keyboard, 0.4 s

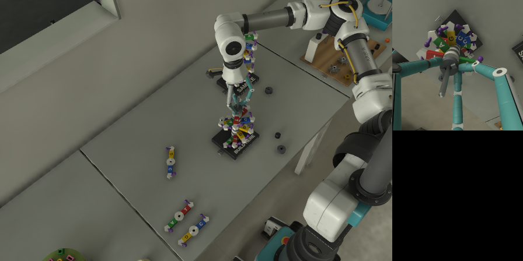R 101 959 732, 13 99 -5, 46 -2 89, 21, tips 0 -37 200, 7 3 200, -5 3 201. Base. Camera 1936, -5 84 55, 100 6 0

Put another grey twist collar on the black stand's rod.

> f9 x15
